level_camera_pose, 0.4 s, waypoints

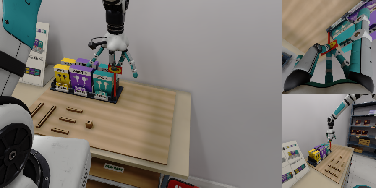R -67 440 712, 0 100 0, 24 0 97, 3, tips 0 -8 147, 100 -32 140, 6 8 148, -6 9 148, -93 -30 143. Base. Camera 637, 6 63 78, 100 -9 0
R483610428500600500524500597003t500500500i500500500m500500500r500500500l500500500 B500500500

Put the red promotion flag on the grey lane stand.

R483613428499600501523499597000t500506497i503499498m495494496r505494496l499499500
